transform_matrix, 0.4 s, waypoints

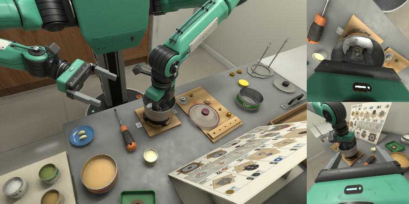R 507 -168 183, 63 73 -26, 76 -65 0, 110. L 559 2 64, 0 0 -100, -44 90 0, 33. Base. Camera 906 -230 550, -58 35 -74, 46 89 6
right matrix: 0.169 0.757 0.631 0.507 0.197 -0.653 0.731 -0.168 0.966 0.000 -0.260 0.183; gripper: 0.110
left matrix: -0.896 -0.443 0.002 0.559 -0.443 0.896 -0.003 0.002 -0.001 -0.003 -1.000 0.064; gripper: 0.033
base: 0.000 0.000 0.000

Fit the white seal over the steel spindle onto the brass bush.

right matrix: 0.170 0.757 0.631 0.507 0.197 -0.653 0.731 -0.168 0.966 0.000 -0.260 0.183
left matrix: -0.897 -0.443 0.003 0.559 -0.443 0.897 -0.003 0.002 -0.001 -0.004 -1.000 0.069; gripper: 0.042
